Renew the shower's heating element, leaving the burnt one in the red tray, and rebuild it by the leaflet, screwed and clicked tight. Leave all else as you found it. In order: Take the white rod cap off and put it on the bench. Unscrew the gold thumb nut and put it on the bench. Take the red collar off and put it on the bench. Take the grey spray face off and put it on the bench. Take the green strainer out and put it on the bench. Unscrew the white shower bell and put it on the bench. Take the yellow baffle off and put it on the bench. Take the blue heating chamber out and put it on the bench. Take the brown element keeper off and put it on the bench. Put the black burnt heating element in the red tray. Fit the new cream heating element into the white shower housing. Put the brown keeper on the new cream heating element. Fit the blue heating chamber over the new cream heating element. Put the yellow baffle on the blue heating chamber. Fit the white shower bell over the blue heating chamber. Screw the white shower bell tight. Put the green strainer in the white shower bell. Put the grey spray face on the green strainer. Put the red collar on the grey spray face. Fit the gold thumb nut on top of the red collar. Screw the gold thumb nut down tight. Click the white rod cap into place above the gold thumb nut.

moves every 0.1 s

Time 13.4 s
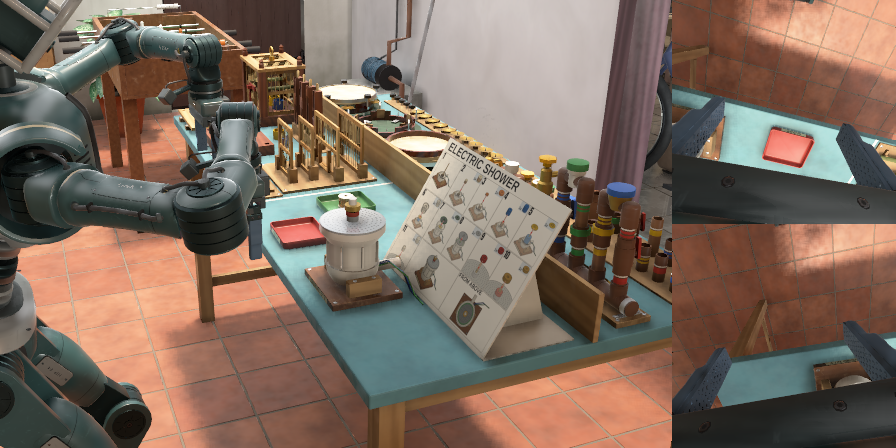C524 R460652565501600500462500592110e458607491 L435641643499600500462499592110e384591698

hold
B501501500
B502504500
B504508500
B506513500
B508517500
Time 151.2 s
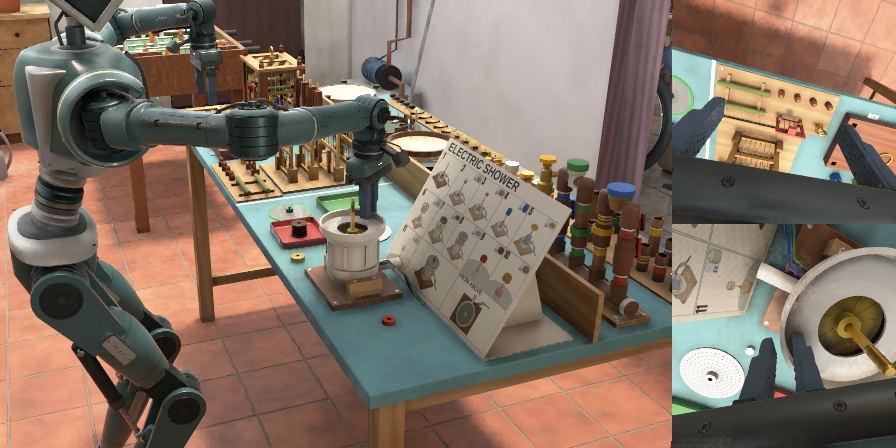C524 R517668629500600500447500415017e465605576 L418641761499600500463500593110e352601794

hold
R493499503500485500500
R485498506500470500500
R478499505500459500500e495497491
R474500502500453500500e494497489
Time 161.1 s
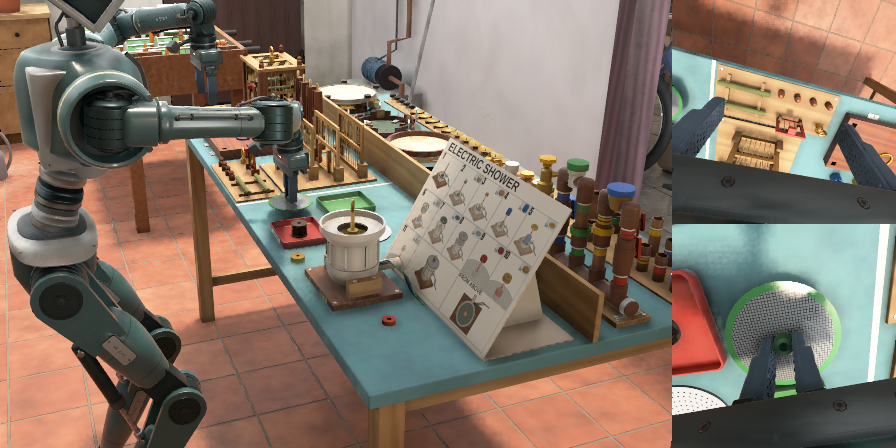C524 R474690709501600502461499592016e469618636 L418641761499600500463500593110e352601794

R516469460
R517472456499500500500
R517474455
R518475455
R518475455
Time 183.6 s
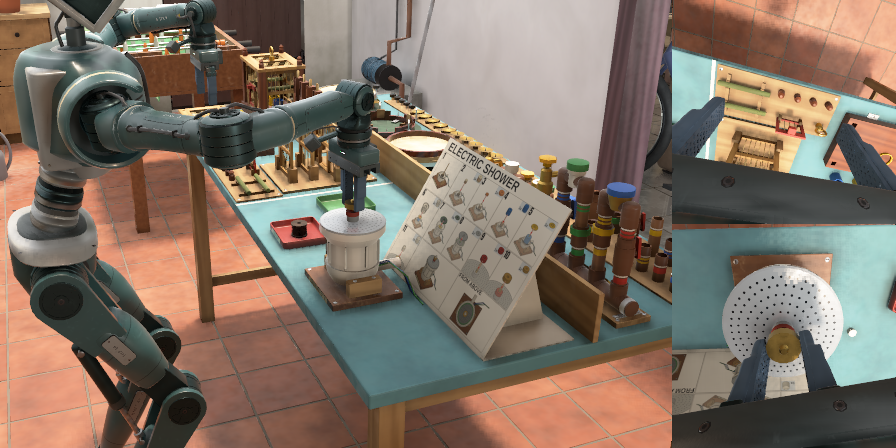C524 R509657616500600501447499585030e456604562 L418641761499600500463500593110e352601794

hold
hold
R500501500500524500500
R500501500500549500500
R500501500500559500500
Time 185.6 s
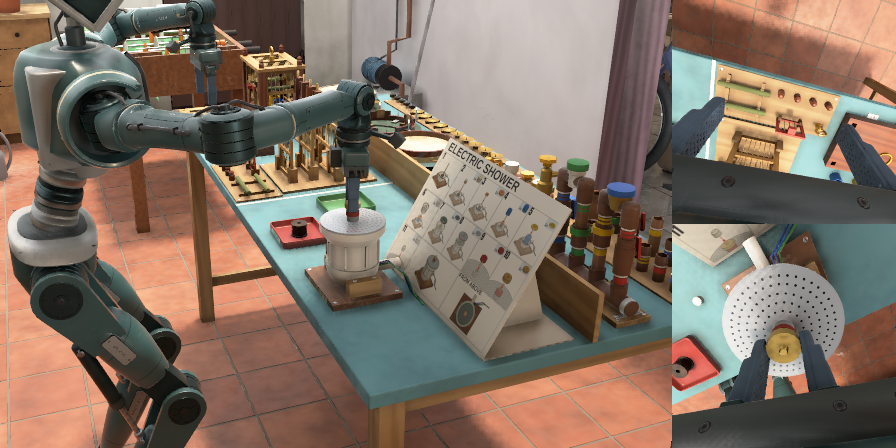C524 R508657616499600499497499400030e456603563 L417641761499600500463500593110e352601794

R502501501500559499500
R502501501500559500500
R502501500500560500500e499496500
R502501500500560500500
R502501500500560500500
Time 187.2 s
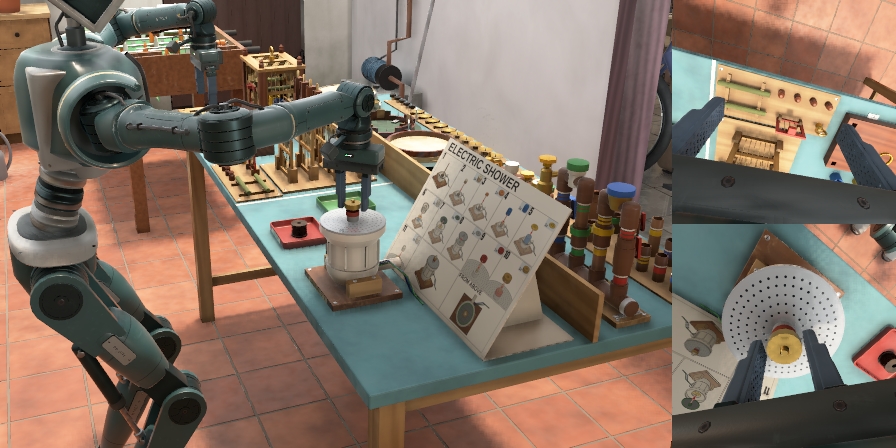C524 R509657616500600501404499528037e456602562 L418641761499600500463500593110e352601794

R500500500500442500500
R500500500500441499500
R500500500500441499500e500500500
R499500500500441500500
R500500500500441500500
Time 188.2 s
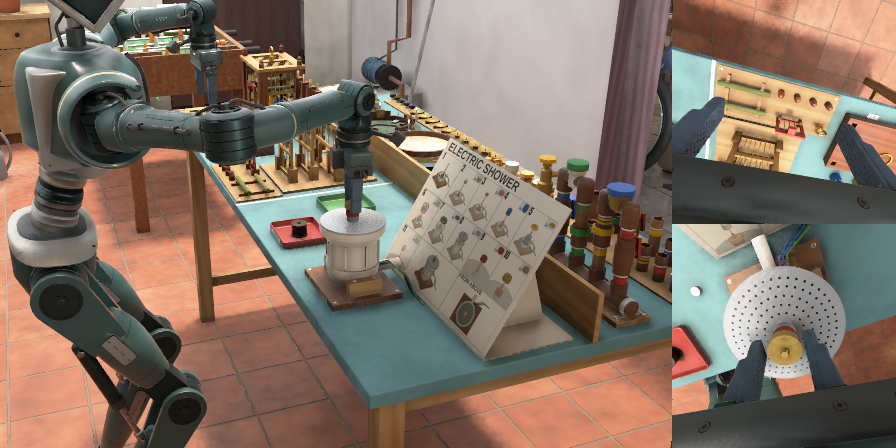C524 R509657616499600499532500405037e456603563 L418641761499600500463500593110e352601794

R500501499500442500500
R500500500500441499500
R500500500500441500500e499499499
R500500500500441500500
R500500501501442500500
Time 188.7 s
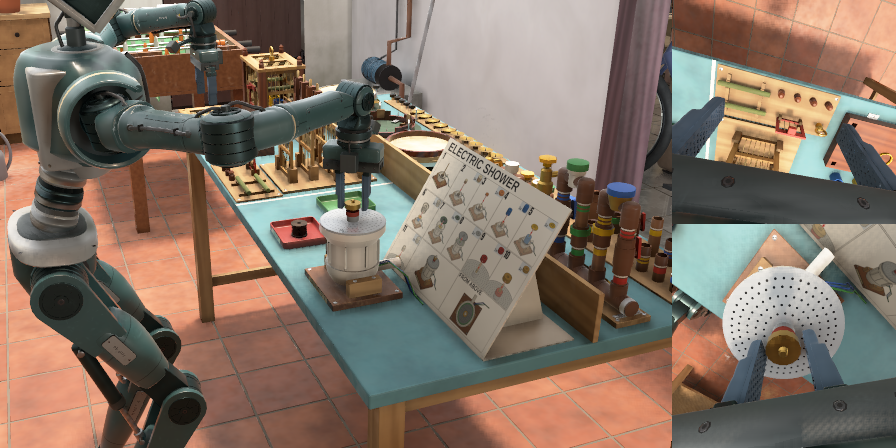C524 R509657616500600499599499484037e456603563 L418641761499600500463500593110e352601794

R500501500500441500500
R500500500500441500500e499499499
R500500500500441500500
R500499500501441500500
R500500500500441500500
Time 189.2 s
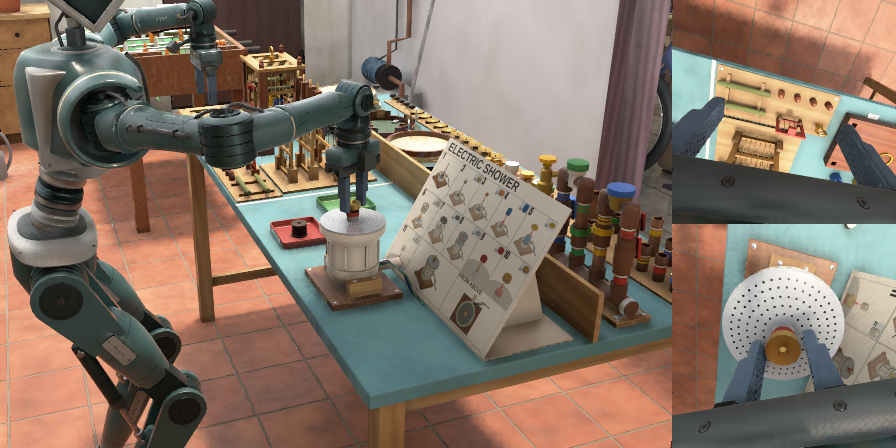C524 R508657616501600500560500580037e456604562 L418641761499600500463500593110e352601794

R500500500500441499500e500499500
R500500501500441500500
R500500500500442500500
R500500500500446500463
R500500500500466500500
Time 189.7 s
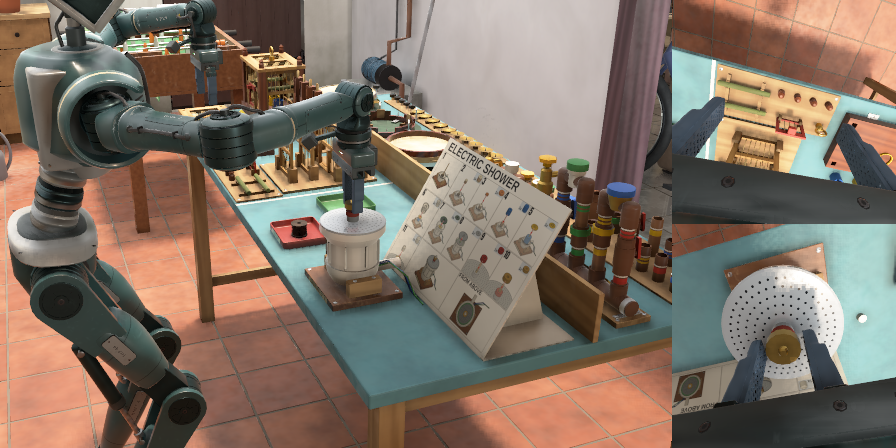C524 R508657616501600500459500591034e456605562 L418641761499600500463499593110e352601794

R500500500500487500500
hold
R500500500500504500500
R500500500500525500500
R500500500500546500500e500498500
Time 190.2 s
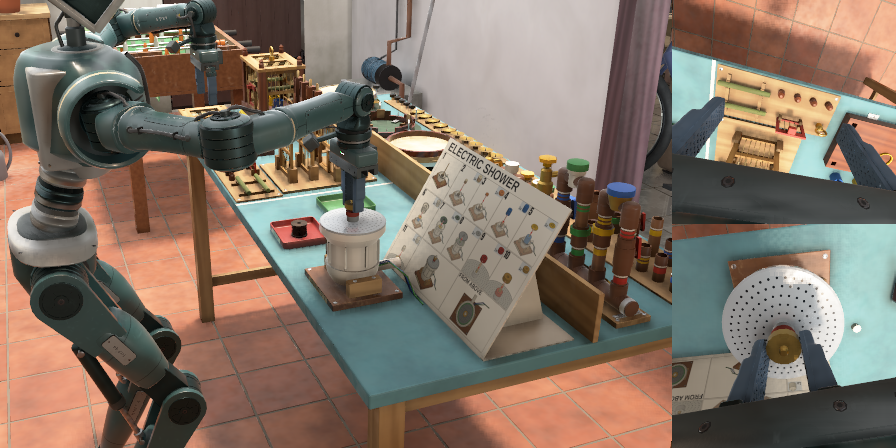C524 R509657616501600500462500592031e456605562 L418641761499600500463499593110e352601794

R500500500500557500500
R500500500500559500500
R500500501500559500500e500496501
R500501501500559500500
R500501501500559500500
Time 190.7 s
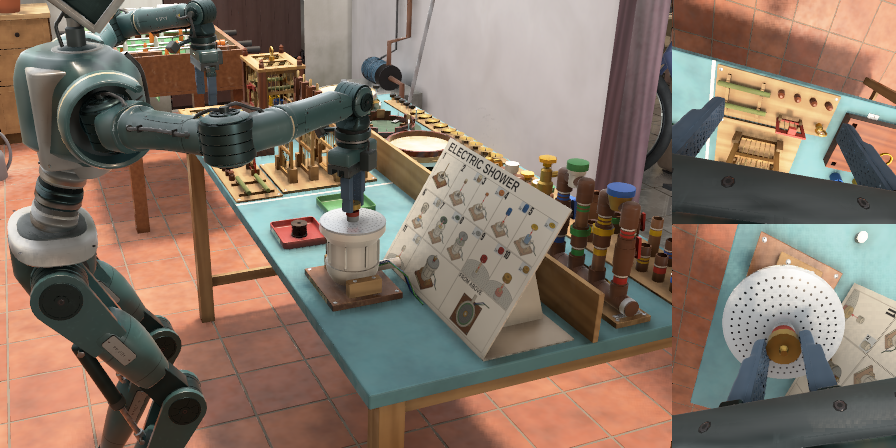C524 R508657616501600500563499578031e456603562 L418641761499600500463499593110e352601794

R500501501500559501500
R500501501500559501500
R500500501500559500500
R500500501500559500500e501496502
R501500501500559501500
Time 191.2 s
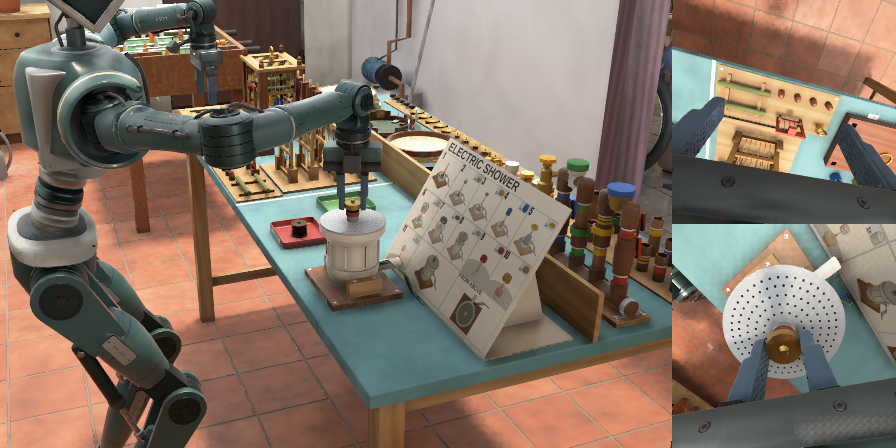C524 R508657616501600499598499481031e456603562 L418641761499600500463499593110e352601794

R501500501500559501500
R501501501500559500500
R501501501500559500500
R501501501500559500500
R501501501500558500500e500498500
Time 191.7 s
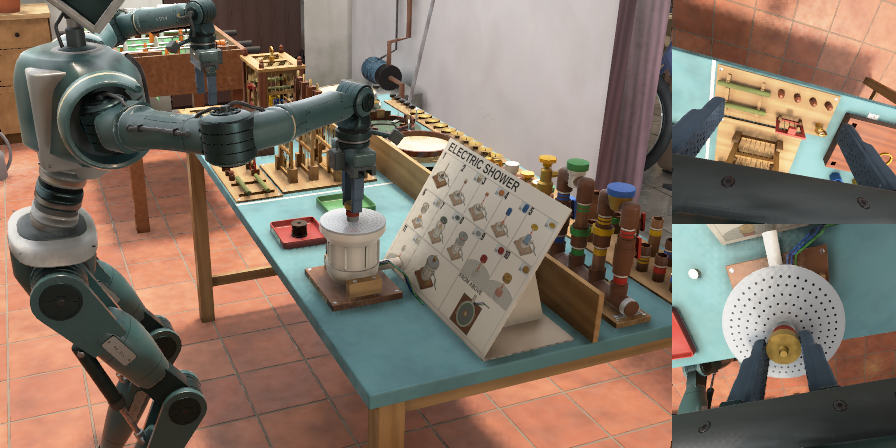C524 R508657616499600499527499404031e456603563 L418641761499600500463500593110e352601794

R501501501500558500500
R501501501500559500500
R501501501500559500500
R501501500500559500500e499498499
R501501500500559500500
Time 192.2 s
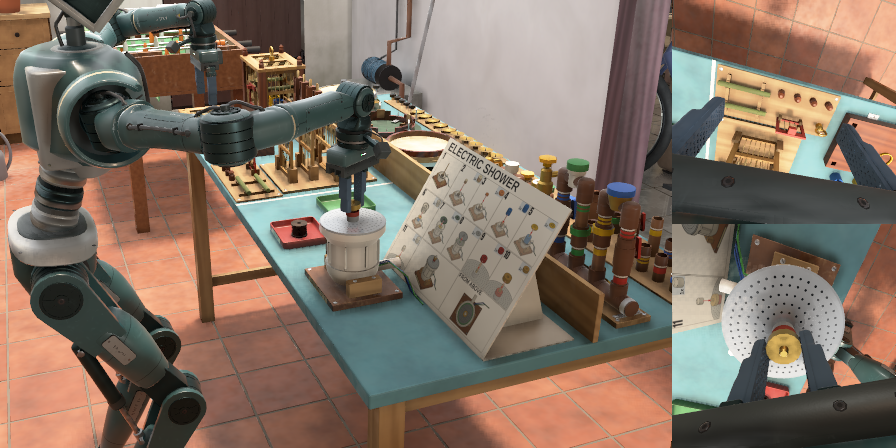C524 R508658616499600500428500431031e456602563 L418641761499600500463500593110e352601794

R501501500500559500500
R501501500500559500500
R501501500500560501500e500496501
R501501500500555501510
R501500500500534500506
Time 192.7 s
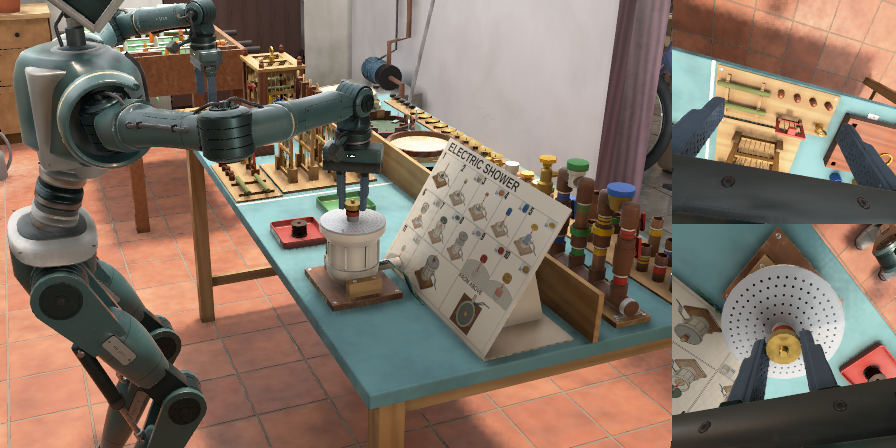C524 R508658616500600501405500530033e456601562 L417641761499600500463500593110e352601794

R500500500500513500500
hold
hold
hold
R500500500500476501500
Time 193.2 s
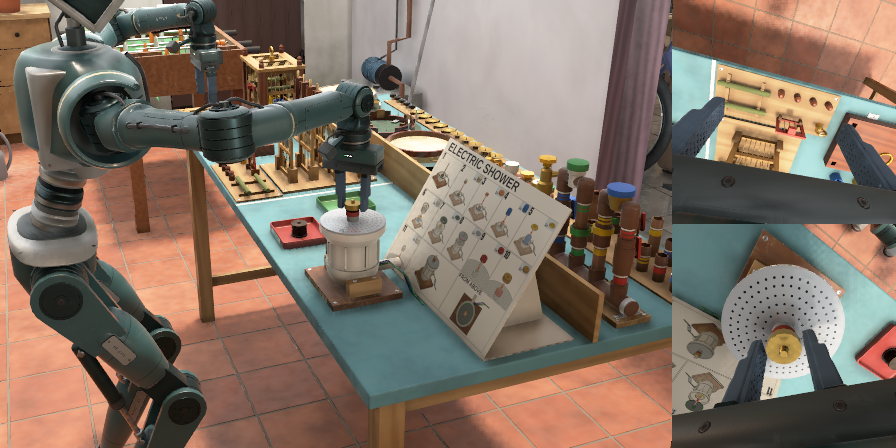C524 R508658616500600501407500537037e456601562 L418641761499600500463499593110e352601794

R500500500500452500500
R500501500500442500500
R500500500500441500500
R500500500500440500500e500500500
R500500500500441500500
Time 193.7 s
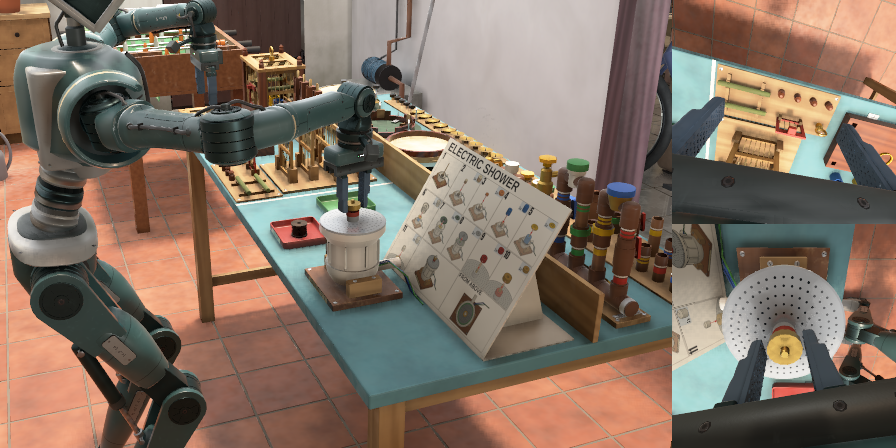C524 R508658616499600500423499436037e456603563 L418641761499600500463500593110e352601794

R500500500501441500500
R500500500501442500500e500500500
R500500499500442499500
R500500500500440499500
R500500500500441500500
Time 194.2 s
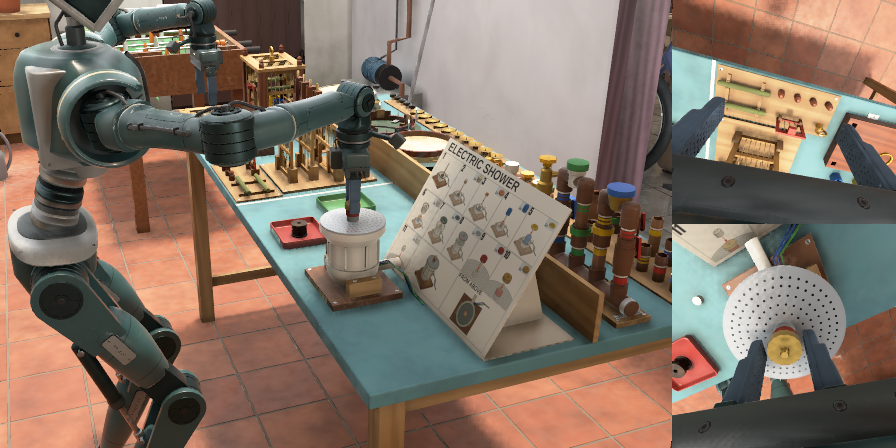C524 R508658616499600499521499402037e456603563 L418641761499600500463500593110e352601794

R501500500500441500500e500500500
R501500500501442500500
R500500500501442500500
R500500500500442500500e499500499
R500500500500440499500
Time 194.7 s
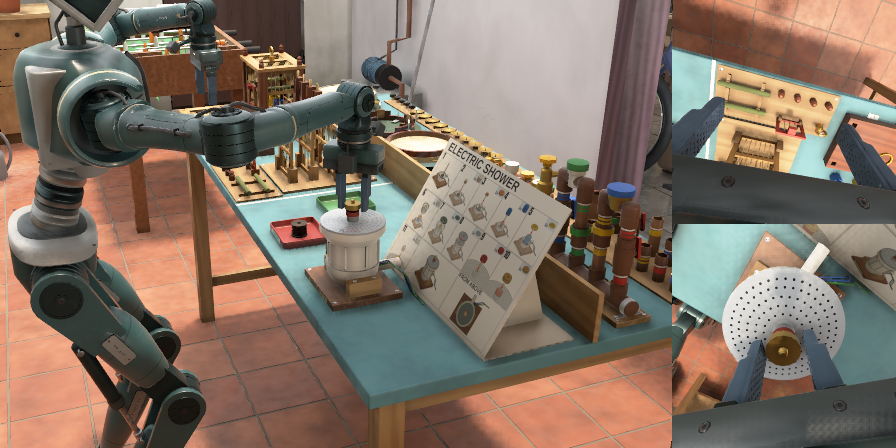C524 R509658616500600499596500473037e456603563 L418641761499600500463499593110e352601794

R500500500500440499500
R500500500500441500500
R500500500500442500500e499499499
R500500500500441500500
R500500500500441500500
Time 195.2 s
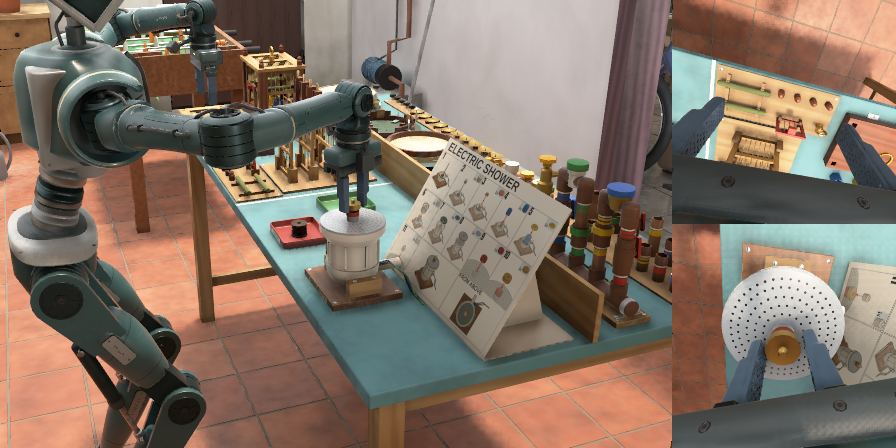C524 R508658616501600499568500573037e456604562 L418641761499600500463500593110e352601794

R500500500500441500500
R500501500500441500500e499500499
R500500500500441500500
R500499501500442500500
R500500500500446500463
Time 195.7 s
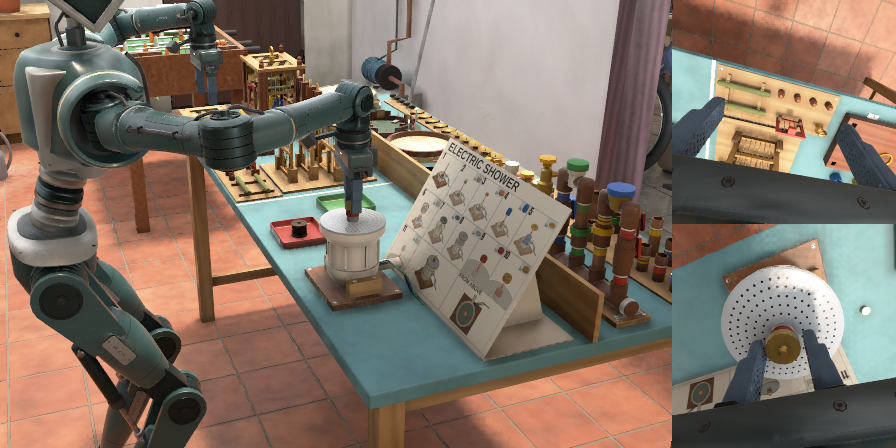C524 R508658616501600500468500595037e456605562 L418641761499600500463500593110e352601794

R500501500500466500500
R500500500500487500500
hold
R500500500500504500500
R500500500500524500500e500497500
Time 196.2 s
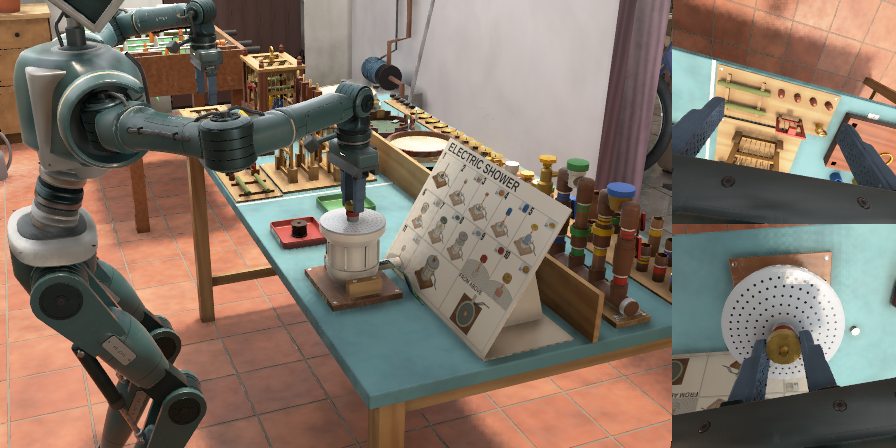C524 R509658616501600501454500589030e456605562 L418641761499600500463499593110e352601794

R500500500500546500500
R500500500500557500500
R500500500500559500500
R500500501500559500500e500496501
R500500501500559501500
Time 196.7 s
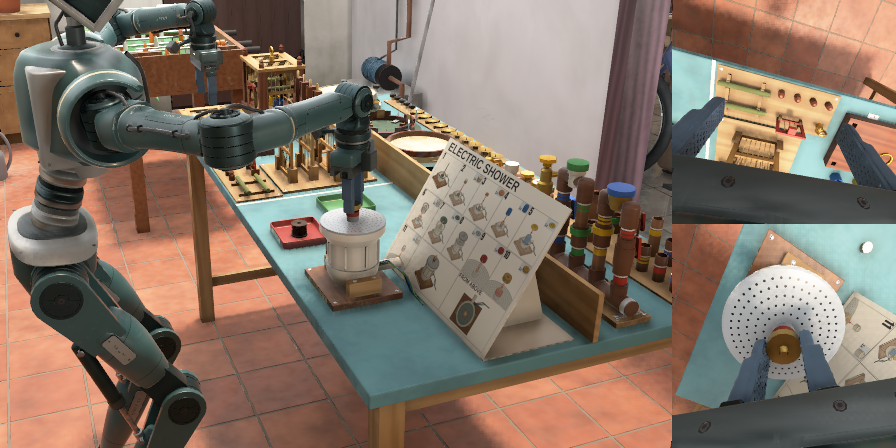C524 R509658616501600500554500584030e456604562 L418641761499600500463499593110e352601794

R500500501500559501500
R500500501500559500500
R500500501500559500500
R500500501500560500500e501496502
R500500501500559500500
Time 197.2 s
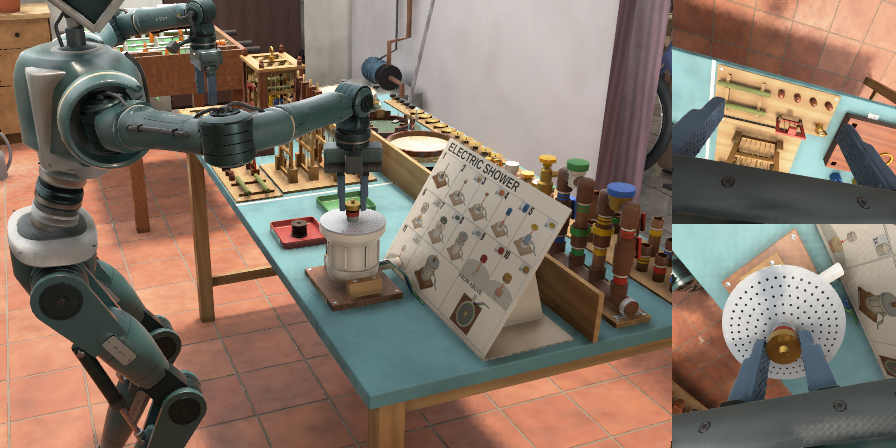C524 R508658615501600499600499491030e456603562 L418641761499600500463499593110e352601794

R501500501500558501500
R501500501500559501500
R501500501500560500500
R501500501500559500500
R501500501500559500500e500498500
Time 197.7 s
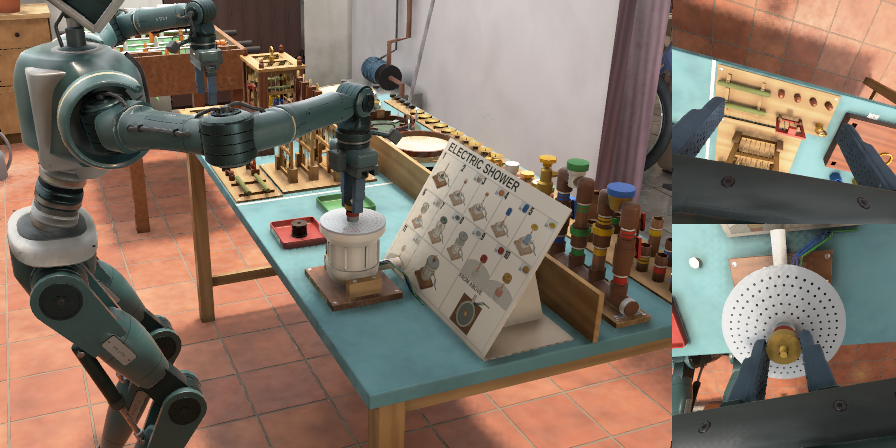C524 R508658616499600499539499408030e456603563 L418641761499600500463499593110e352601794

R501500501500559500500
R501500501500559500500
R502500501500559500500
R502500501500559500500e500496501
R502500500500559500500
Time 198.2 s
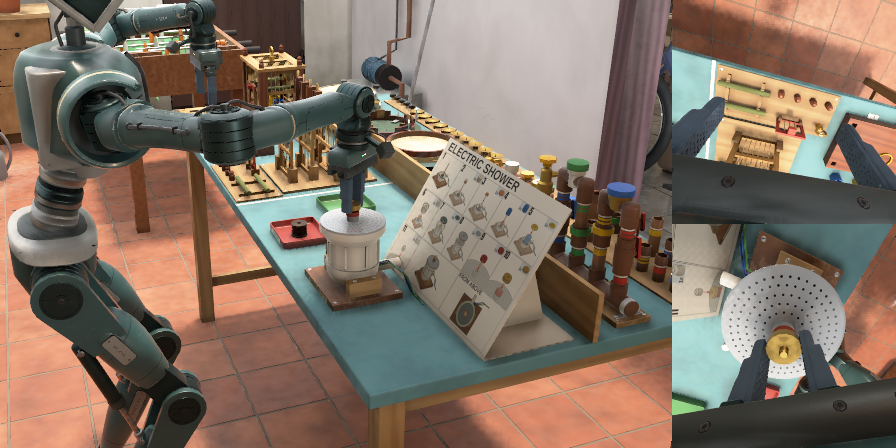C524 R508658616499600500436500423030e456602563 L417641761499600500463499593110e352601794

R501500500500559500500
R501500500500559501500
R501500500500559501500
R501500500500559501500
R501500500500554501510e500498500
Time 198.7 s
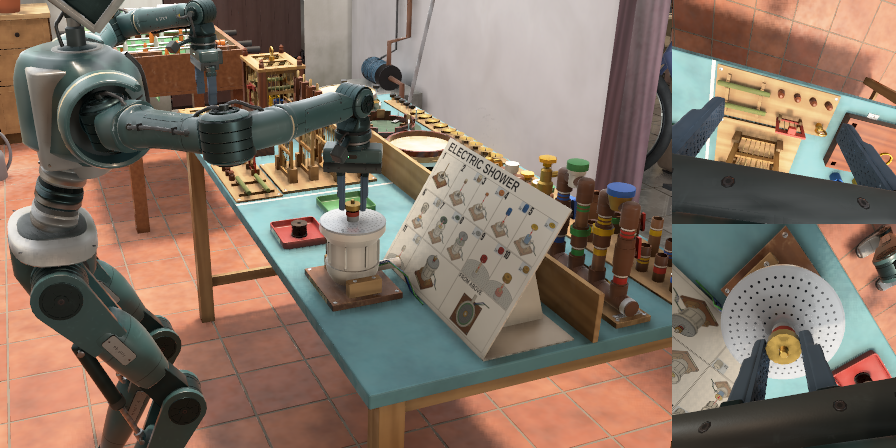C524 R508658616500600501402500521030e456603562 L418641761499600500463500593110e352601794

R501500500500534501507
R500500500500513501500
hold
hold
R500500500500500500500
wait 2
R500500500500476500500
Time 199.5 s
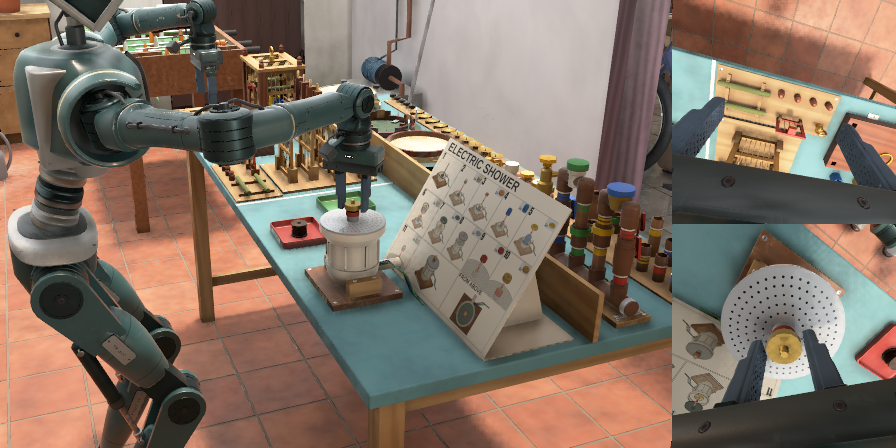C524 R509658616500600501409500540037e456602562 L418641761499600500463500593110e352601794

R500500500500452500500
R500500500500442500500e500498501
R500500500500441500500
R500500500500441499500
R500500499500441499500
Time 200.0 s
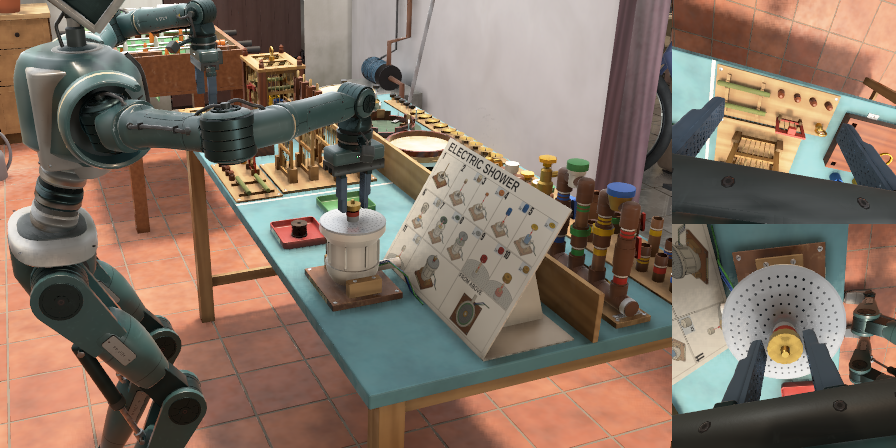C524 R508658616499600500417500444037e456602563 L418641761499600500463500593110e352601794

R500500499500442500500
R500500500500441500500
R500500500500441500500e500499500
R500500500500442500500
R500500500501442500500
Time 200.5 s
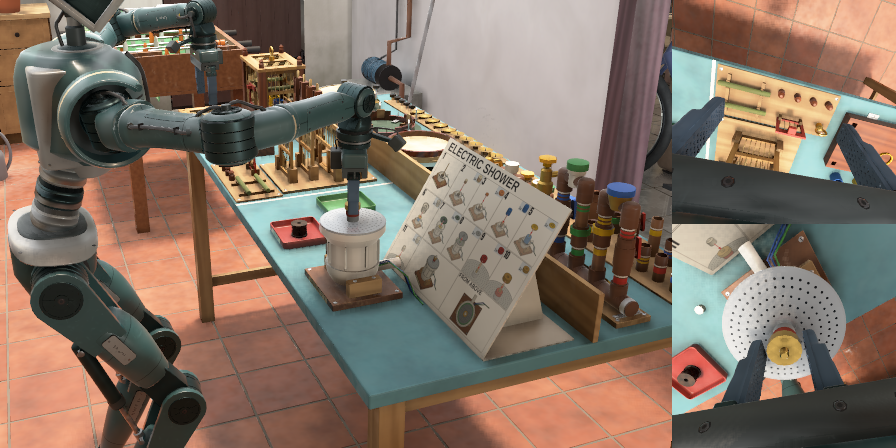C524 R508658616499600499510499401037e456603563 L418641761499600500463500593110e352601794

R500500500501442500500
R500500500500441499500e499499499
R500500500500440499500
R500500500500440500500
R500501500500442500500
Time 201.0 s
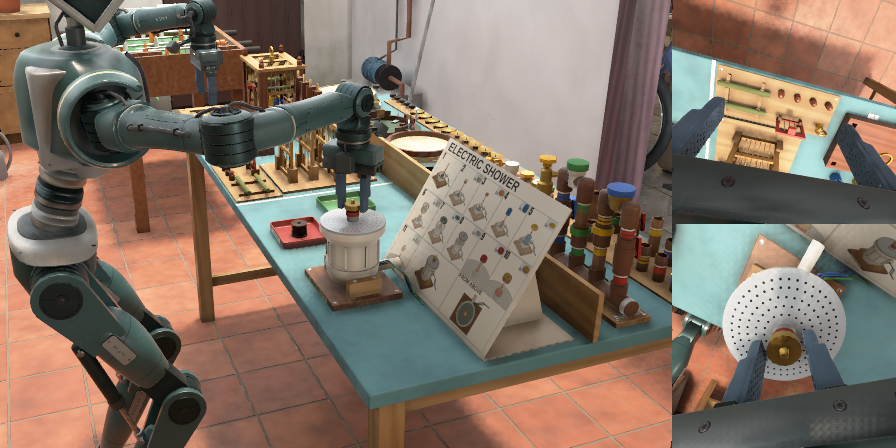C524 R508658616500600499593499464037e456604563 L418641761499600500463500593110e352601794

R501500500500442500500e499499499
R500499500500441500500
R500499500500441500500
R500501500500441500500
R501500500501441500500
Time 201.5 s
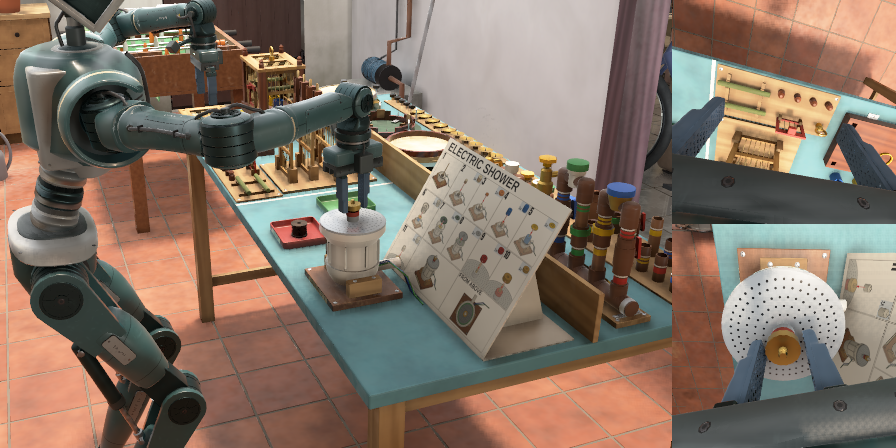C524 R509658616501600499576500565037e456604562 L418641761499600500463500593110e352601794

R500500500500441500500e499499499
R500500500500441500500
R500500501500440500500
R500501500500441500500
R500500500500446500463e500500500
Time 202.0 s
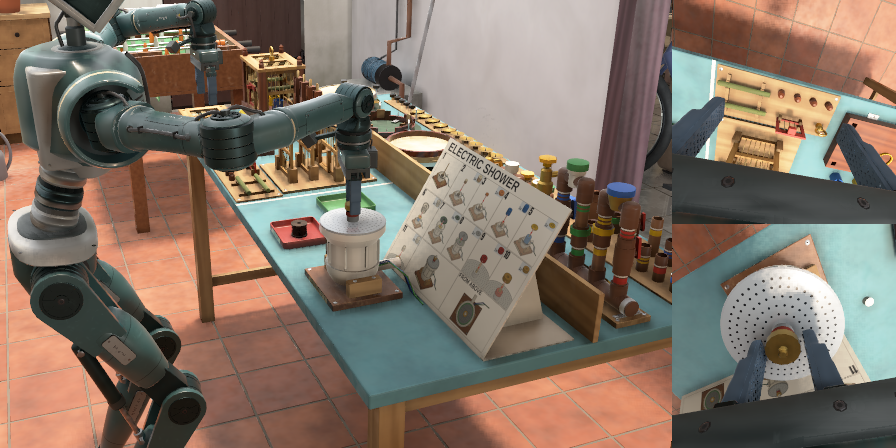C524 R509658616501600500478500597037e456605562 L418641761499600500463500593110e352601794

R500500500500465500500
hold
R500500500500498500500
R500500500500504500500
R500500500500524500500
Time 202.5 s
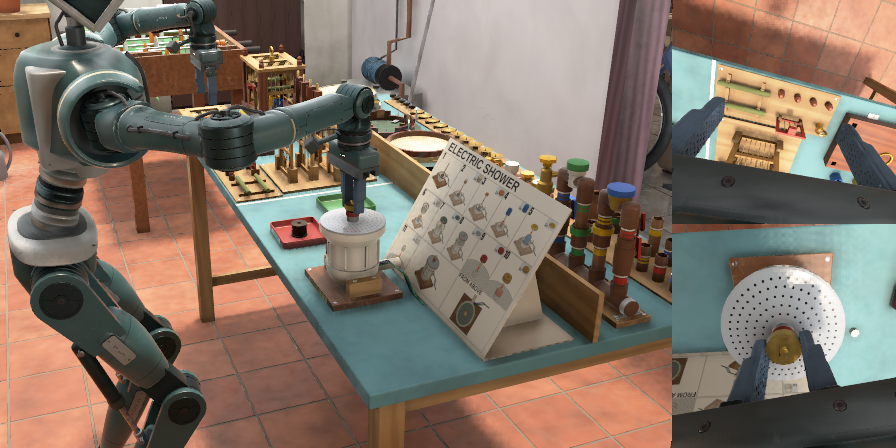C524 R509658616500600500451500587030e456605562 L418641761499600500463499593110e352601794

R500500500500546500500
R500500500500556500500e500498500
R500500500500559500500
R500500501500559500500
R500500501500559500500
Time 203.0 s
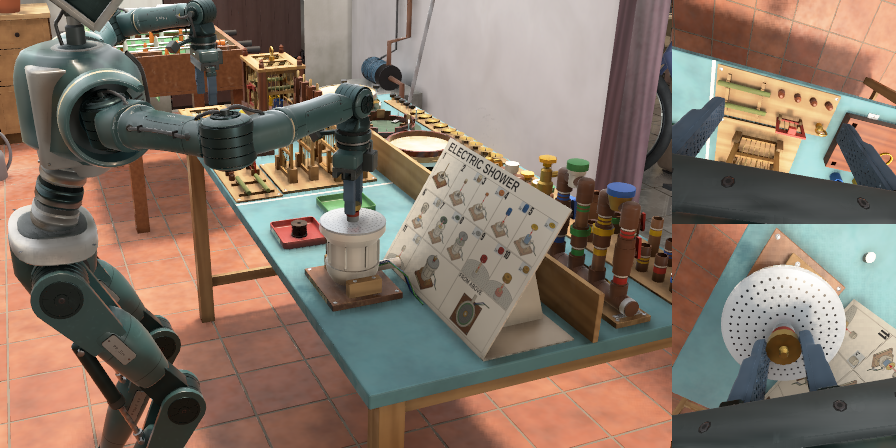C524 R509658616501600500545499589030e456604562 L418641761499600500463499593110e352600794

R500500501500558500500e500496501
R500500501500559501500
R500500501500559501500
R500500501500559501500
R500500501500560500500
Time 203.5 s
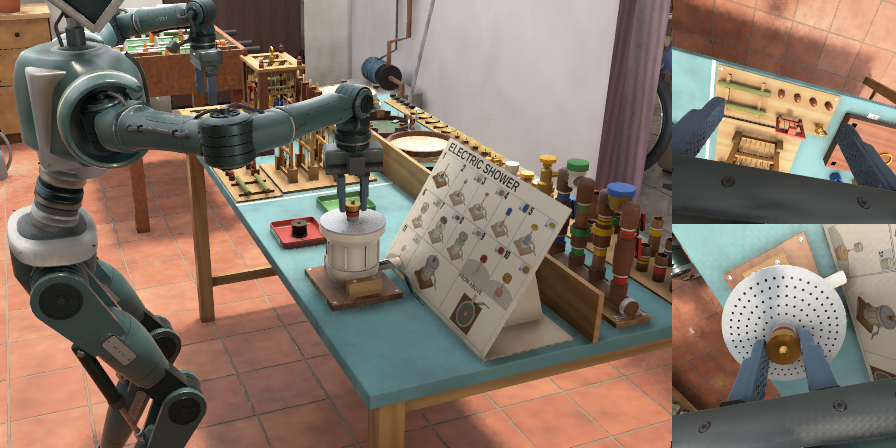C524 R508658615501600499600499503030e456604562 L418641761499600500463499593110e352601794

R501500501500560501500e501497502
R501500501500558501500
R501500501500558500500
R501500501500559500500
R501500501500559500500
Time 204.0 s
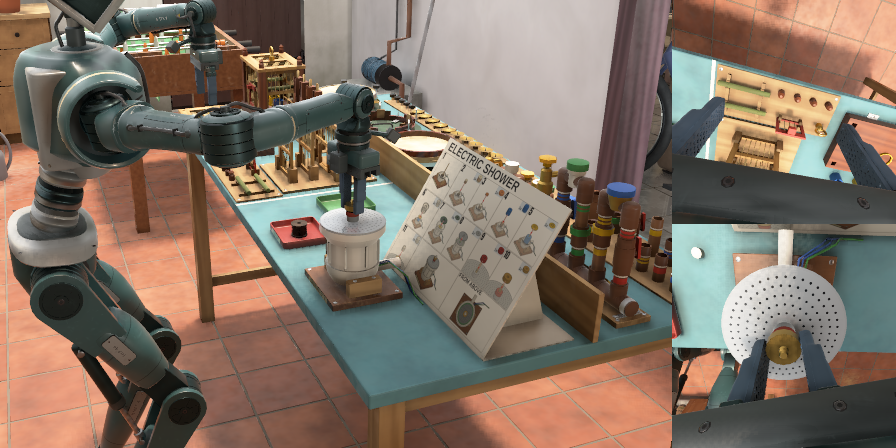C524 R508658616500600499548500412030e456603563 L418641761499600500463499593110e352601794

R501500501500558500500e501496502
R501500501500558500500
R502500501500559500500
R502500501500559501500
R502500500500559501500
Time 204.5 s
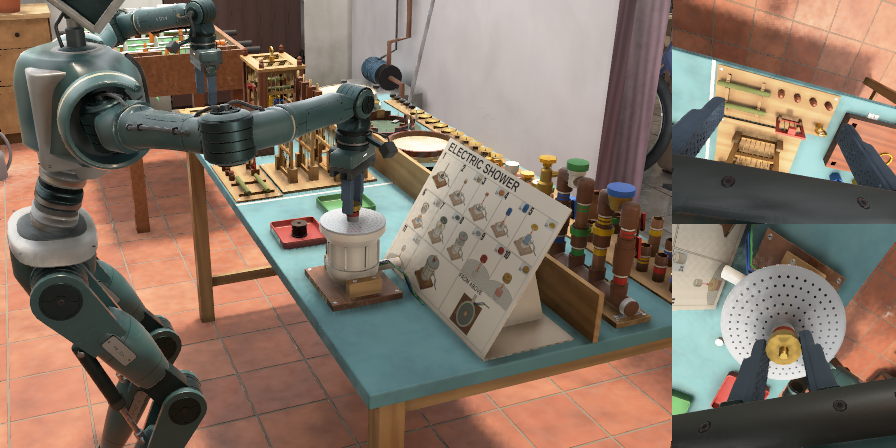C524 R508658616499600500444500417030e456603563 L417641761499600500463499593110e352601794

R501500500500559500500
R501500500499559500500e500497500
R501500500499559500500
R501500500499558500500
R501500500500554501510
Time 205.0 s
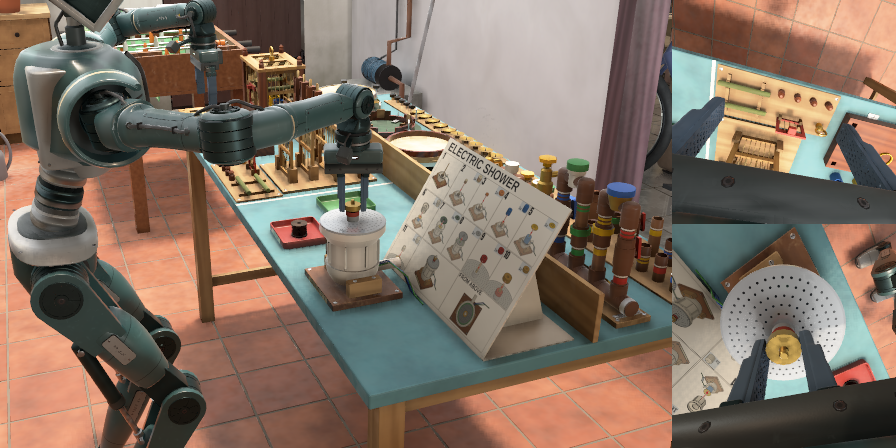C524 R508658616500600501400500510030e456602562 L418641761499600500463500593110e352601794

R501500500500535501506
R500500500500514500500
hold
hold
hold
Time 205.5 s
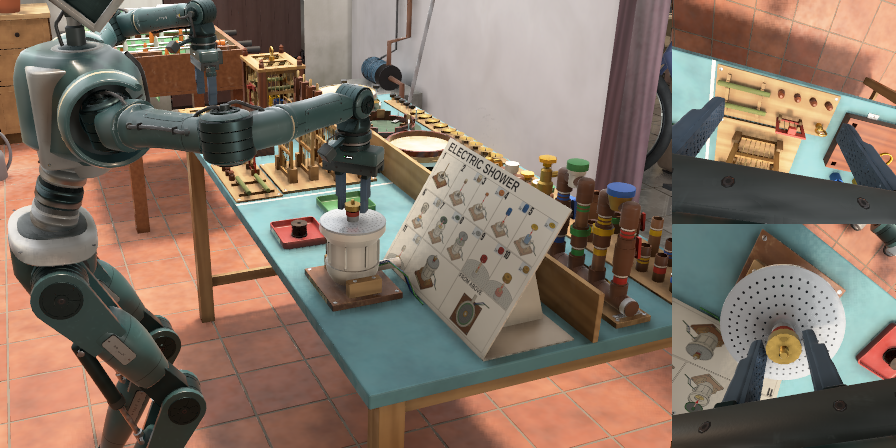C524 R508658616500600501409500541036e456603562 L418641761499600500463500593110e352601794

R500500500500475500500e500496501
R500500500500451500500
R500500500500441500500
R500500499500441500500
R500500499500441500500
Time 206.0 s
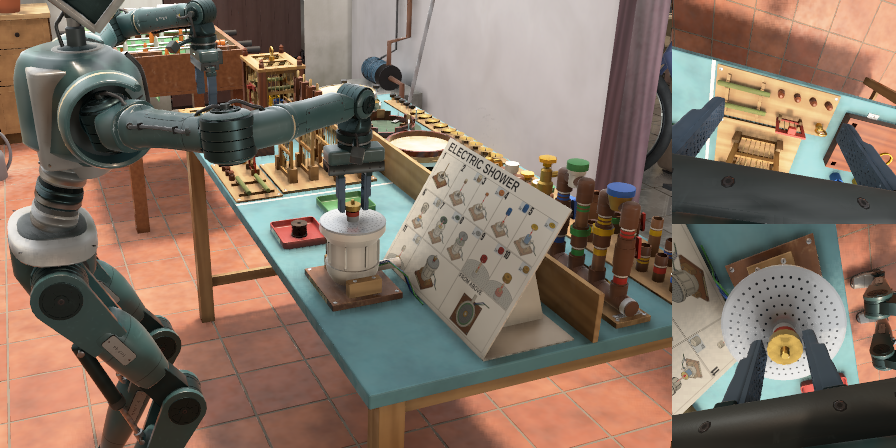C524 R508658616499600501407500464036e456602563 L418641761499600500463499593110e352601794

R500500500500441500500
R500500500500440500500e500500500
R500500500500440499500
R500500500500440499500
R500501500500440500500e500500500
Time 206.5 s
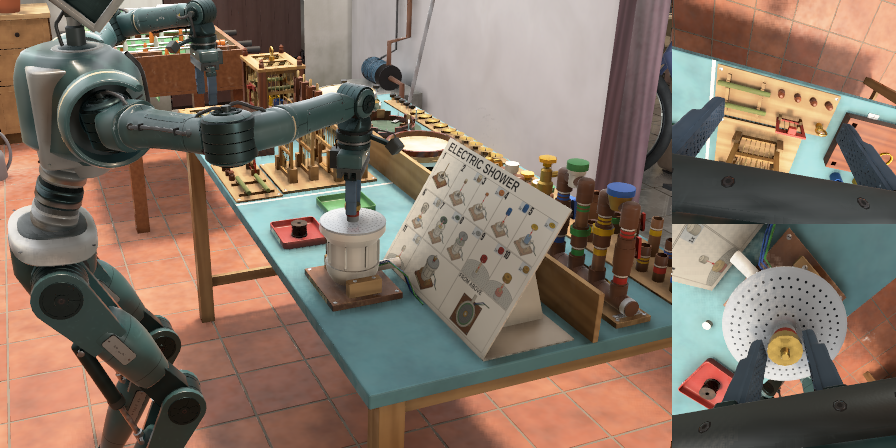C524 R508658616499600499491499400036e456603563 L418641761499600500463500593110e352601794

R500500500500441500500
R500500500501440500500
R500500500500440500500
R500500500500441500500e499500499
R500500500500440500500
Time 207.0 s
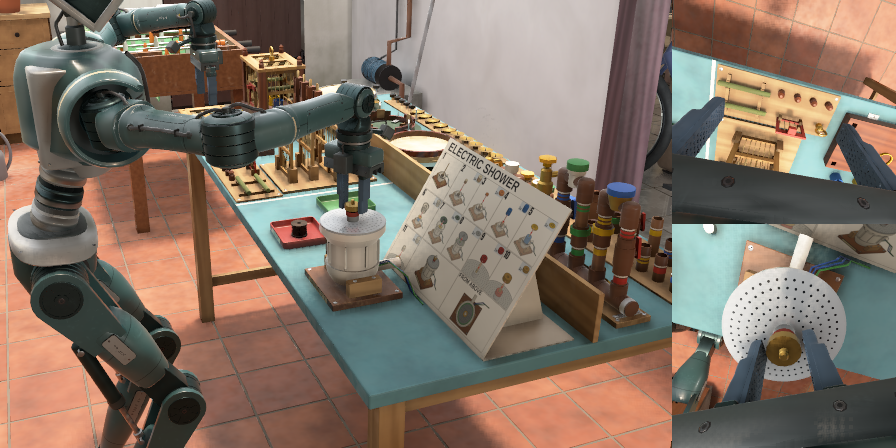C524 R508658616500600499584499446036e456604563 L418641761499600500463499593110e352601794

R500500500501441500500
R500500500501440500500e499499499
R500500500500440500500
R500499500500441499500
R500500500500441500500
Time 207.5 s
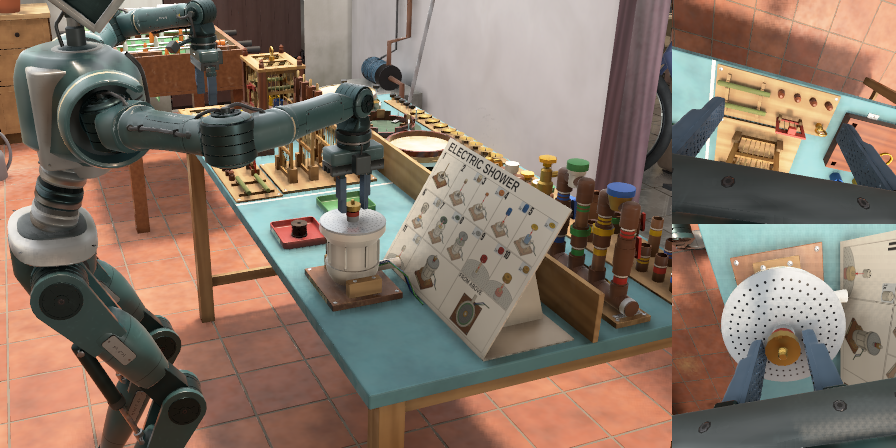C524 R508658616501600499586500551036e456604562 L418641761499600500463500593110e352601794

R500500500500441500500
R500501501500441500500e500500500
R500500500500441500500
R501500500501440500500
R500500500501440500500e499499499
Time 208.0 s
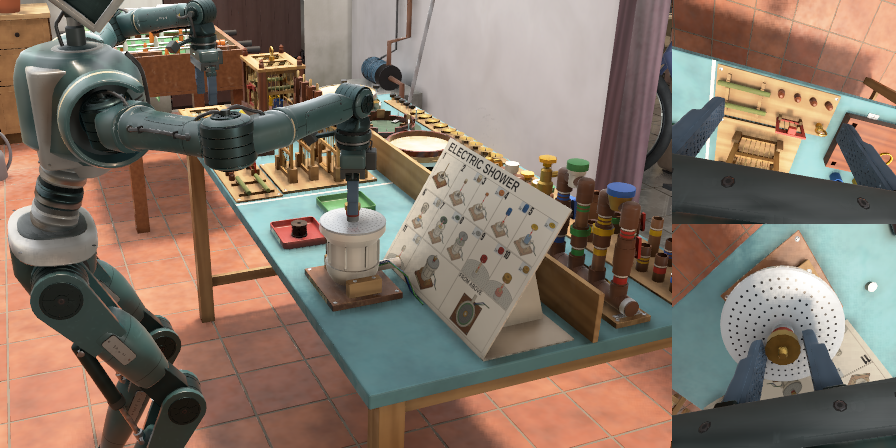C524 R509658616500600500494500600036e456605562 L418641761499600500463500593110e352601794

R500500500500444499464
R500499500500465499500
hold
hold
hold
hold
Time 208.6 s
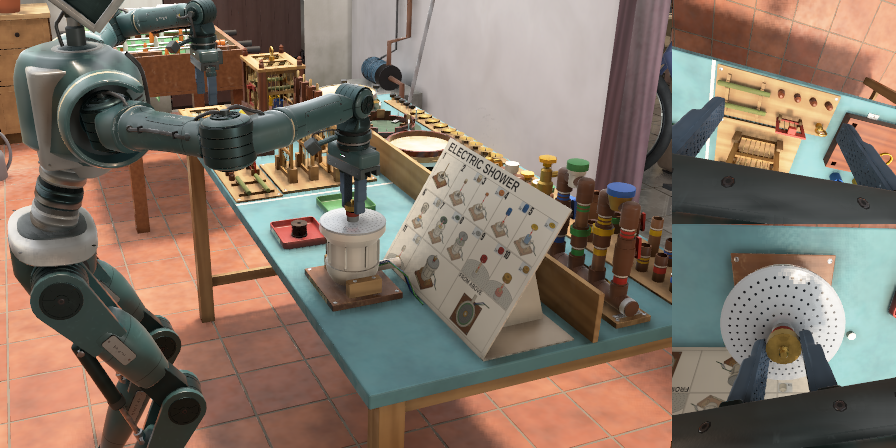C524 R509658616501600501444500583031e456604562 L418641761499600500463500593110e352601794

R500501500500523501500
R500501500500545501500
R500501500500554501500
R500501500500555501500e500496501
R500501500500555500500
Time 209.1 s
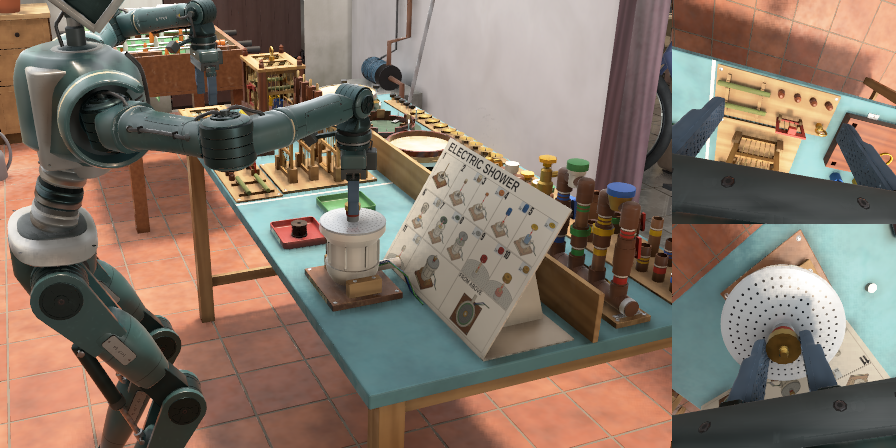C524 R509658616501600500513500599031e456604562 L418641761499600500463499593110e352601794

R500501501500555500500
R500501501500556501500
R500501501500556501500
R500501501500556500500
R500501501500555500500
